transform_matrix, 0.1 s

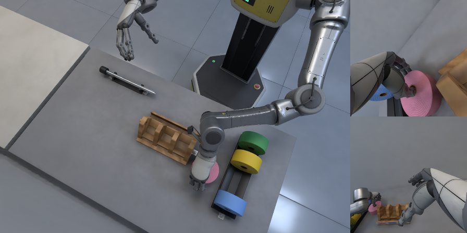R 639 -191 1124, 22 71 -67, 98 -12 19, 104, tips 9 -10 133, 25 112 135, 7 113 135, -11 113 131. L 823 206 833, -4 25 -97, -99 -16 0, 47, tips 13 -19 134, 25 -82 135, 7 -83 135, -12 -83 131. Base. Camera 985 186 1734, -31 -22 -92, -59 81 1
right matrix: -0.051 0.975 0.216 0.639 0.694 -0.120 0.710 -0.191 0.718 0.186 -0.670 1.124; gripper: 0.104; thumb: 0.009 -0.010 0.133; index: 0.025 0.112 0.135; middle: 0.007 0.113 0.135; ring: -0.011 0.113 0.131
left matrix: 0.154 -0.987 -0.041 0.823 -0.954 -0.159 0.254 0.206 -0.258 0.000 -0.966 0.833; gripper: 0.047; thumb: 0.013 -0.019 0.134; index: 0.025 -0.082 0.135; middle: 0.007 -0.083 0.135; ring: -0.012 -0.083 0.131
base: 0.000 0.000 0.000

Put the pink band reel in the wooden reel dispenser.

right matrix: -0.052 0.975 0.216 0.639 0.695 -0.120 0.709 -0.191 0.717 0.187 -0.671 1.124
left matrix: 0.154 -0.987 -0.039 0.823 -0.954 -0.159 0.255 0.206 -0.258 -0.002 -0.966 0.827; gripper: 0.039; thumb: 0.014 -0.022 0.134; index: 0.025 -0.078 0.135; middle: 0.007 -0.078 0.135; ring: -0.012 -0.078 0.131
